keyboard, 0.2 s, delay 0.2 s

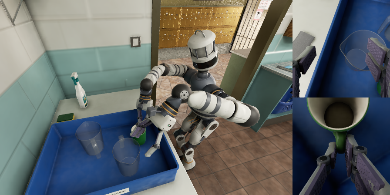R -23 593 563, -11 94 -32, -94 0 33, 14. L -15 431 308, -60 72 -36, -51 0 86, 84. Camera 675, 0 59 81, 100 0 0

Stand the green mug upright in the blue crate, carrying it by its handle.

R> z34
